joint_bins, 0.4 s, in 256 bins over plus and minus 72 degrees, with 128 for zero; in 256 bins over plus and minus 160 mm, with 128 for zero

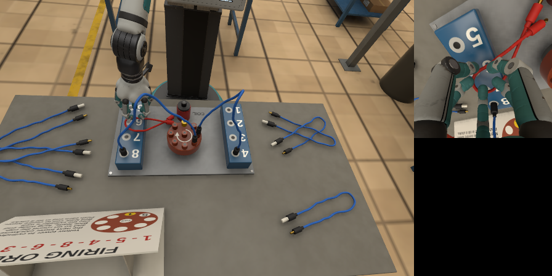R joints 14 47 91 -5 38 -27, 639 -160 910, 5 -7 -100, 96 29 3, 31, tips 0 -23 147, 22 -7 147, 14 19 146, -14 19 147, -23 -7 147. Torso joints 755. Base. Camera 1128 21 1537, -54 9 -84, -2 99 12

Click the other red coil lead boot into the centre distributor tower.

130 129 126 134 131 114 47 128 129 128 128 128 128 127 127 128 129 127 128 130 128 128 128 128 128 128
